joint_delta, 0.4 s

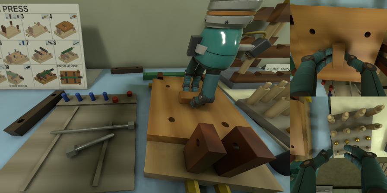R joints 80 105 -78 129 96 -72 130, 331 -371 161, 4 0 -100, 6 -100 0, 26, tips 0 -22 145, 12 21 147, -12 21 146. L joints 93 12 -77 85 81 -85 84, 383 -121 84, 4 -1 -100, -99 11 -4, 22, tips 0 19 145, 12 -20 146, -12 -20 146. Torso joints 479. Base. Head 0 40. Camera 194 0 243, 77 0 -64, 0 -100 0

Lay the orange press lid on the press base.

R500499500499500500500496t500501500i500499500m500500501 L500499499500499500500499t500501500i500499500m500499500 E501500
